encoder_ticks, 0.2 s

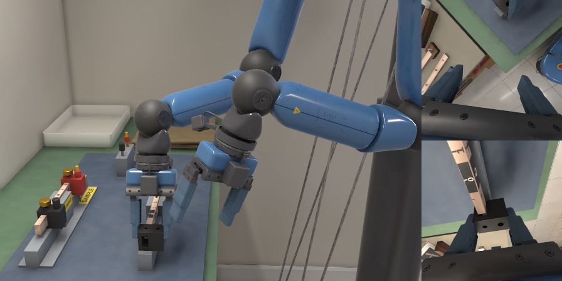R joints -31 17 71 14 -75 -47, 494 93 90, 9 33 -94, -97 25 0, 50. L joints 0 -15 125 0 -88 107, 417 217 189, 37 0 -93, -88 -30 -36, 94. Torso joints 817. Base. Camera 562 908 597, -21 -91 -36, -98 22 0
1697,2245,2857,2210,1200,1517,50,2052,1877,3472,2050,1045,3268,94,817,0,0,2048

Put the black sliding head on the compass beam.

1699,2236,2870,2205,1198,1516,40,2052,1877,3472,2050,1045,3268,94,817,0,0,2048
